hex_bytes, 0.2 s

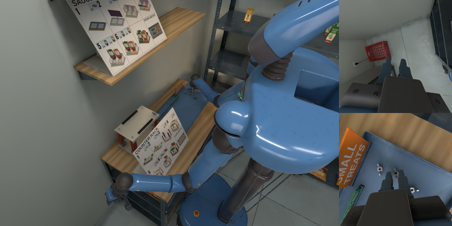R 218 1107 1325, -3 91 40, 100 0 9, 17. L -273 1024 345, -42 90 -6, 78 40 48, 21. Base. Camera 1984, 2 73 69, 100 -2 0

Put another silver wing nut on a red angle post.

7DC7EF8777FD81183DD28800800800800800800C5A800800800
